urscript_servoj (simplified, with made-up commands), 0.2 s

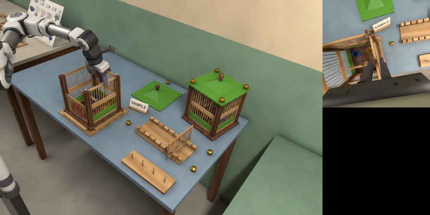R joints -51 95 82 132 96 90 -81, 638 -94 237, 27 0 -96, -1 -100 0, 20. Torso joints 677. Base. Camera 13 -886 889, 63 46 -63, 63 -77 7
servoj([-0.8943, 1.6596, 1.4395, 2.3107, 1.6830, 1.5643, -1.4144])
rq_move(209)
set_torso([0.677])
set_base([0.000, 0.000, 0.0000])

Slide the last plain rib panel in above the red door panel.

servoj([-0.7668, 1.6797, 1.4108, 2.2355, 1.6536, 1.5981, -1.4560])
rq_move(199)
set_base([0.000, 0.000, -0.0001])
